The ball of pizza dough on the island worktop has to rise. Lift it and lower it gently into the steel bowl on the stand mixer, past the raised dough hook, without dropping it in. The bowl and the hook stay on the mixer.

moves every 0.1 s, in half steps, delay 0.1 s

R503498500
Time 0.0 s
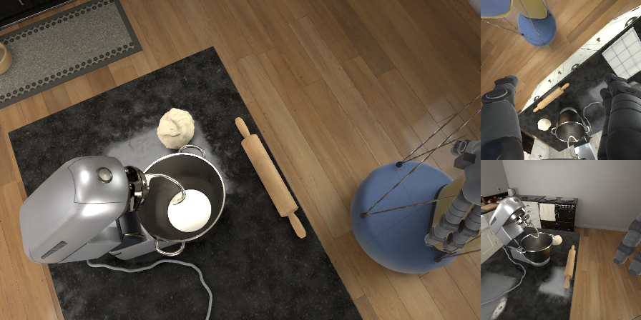C570 R586678297500600500469500405152t500408677i515590678m485590678e579574405

R496502505500502500500e505492510
R484506512499504502500e515478519
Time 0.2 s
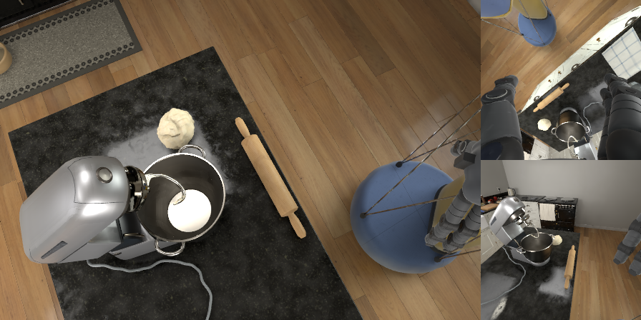C570 R586678297500600500469500405152t500408677i515590678m485590678e579574405

R465512525497506500500e518472534
R443522541496510499500e501492551
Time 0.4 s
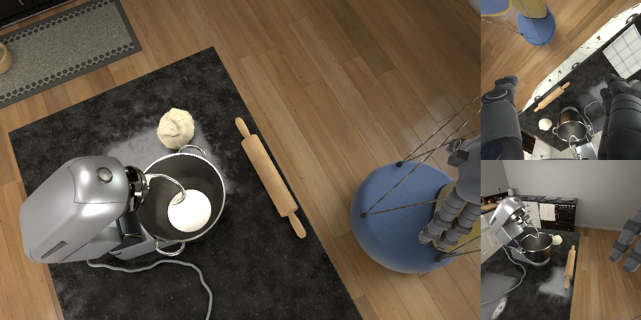C570 R583679298500600499467499406152t500408677i515590678m485590678e581572407

R422530554493514499500e479520569
R408536563492518501500e469538579
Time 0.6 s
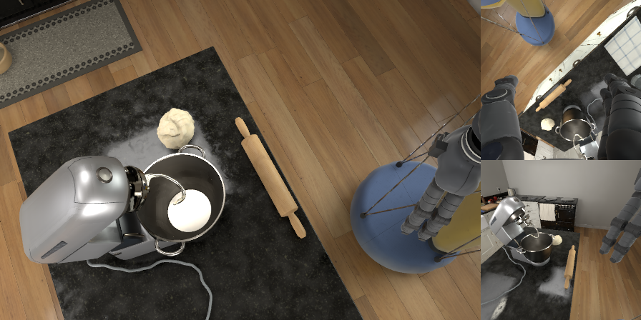C570 R576682303500600498463498407152t500408677i515590678m485590678e582570411

R400540569492520501500e469544582
R400542569492520501500e470546580
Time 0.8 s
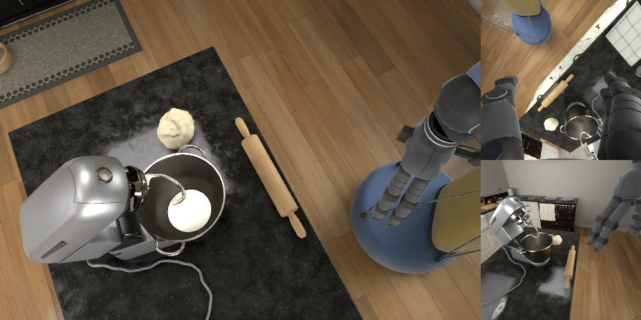C570 R565687310500600494456495410152t500408677i515590678m485590678e578574420

R404540565493520502500e474546573
R402540564493520502500e475548571
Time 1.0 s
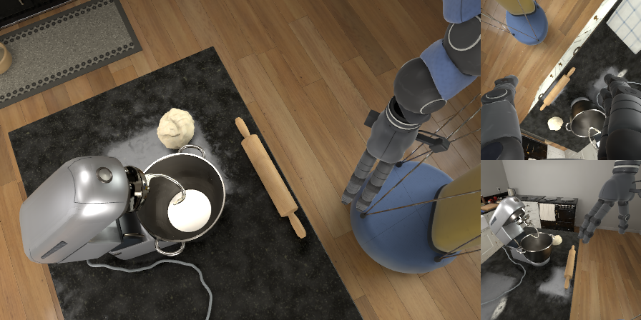C570 R554691318500600491450493414152t500408677i515590678m485590678e575579428

R402544564493520499500e478552568
R401544565493520499500e481552568
